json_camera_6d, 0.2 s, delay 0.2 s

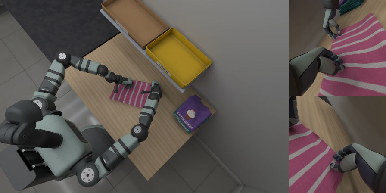R 51 -65 1220, -19 25 95, 22 -93 29, 16, tips 12 25 104, 17 54 105, 3 54 106, -10 54 102. L -115 -68 1212, 4 43 90, -94 33 -11, 7, tips 13 -29 104, 18 -48 105, 4 -50 105, -10 -45 102. Base. Camera 1963, 6 -32 -95
{"right": {"position": [0.051, -0.065, 1.220], "rotation": [-0.955, -0.268, -0.125, 0.224, -0.931, 0.288], "gripper": 0.016, "thumb": [0.012, 0.025, 0.104], "index": [0.017, 0.054, 0.105], "middle": [0.003, 0.054, 0.106], "ring": [-0.010, 0.054, 0.102]}, "left": {"position": [-0.115, -0.068, 1.212], "rotation": [0.342, 0.842, -0.416, -0.939, 0.326, -0.112], "gripper": 0.007, "thumb": [0.013, -0.029, 0.104], "index": [0.018, -0.048, 0.105], "middle": [0.004, -0.050, 0.105], "ring": [-0.010, -0.045, 0.102]}, "base": [0.000, 0.000, 0.000]}

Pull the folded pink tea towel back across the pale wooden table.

{"right": {"position": [0.052, -0.064, 1.224], "rotation": [-0.959, -0.259, -0.120, 0.215, -0.932, 0.293], "gripper": 0.020, "thumb": [0.009, 0.023, 0.104], "index": [0.017, 0.055, 0.105], "middle": [0.002, 0.056, 0.105], "ring": [-0.010, 0.055, 0.102]}, "left": {"position": [-0.117, -0.065, 1.216], "rotation": [0.352, 0.839, -0.414, -0.935, 0.331, -0.125], "gripper": 0.010, "thumb": [0.013, -0.027, 0.104], "index": [0.018, -0.049, 0.105], "middle": [0.004, -0.051, 0.105], "ring": [-0.010, -0.046, 0.102]}, "base": [0.000, 0.000, 0.000]}
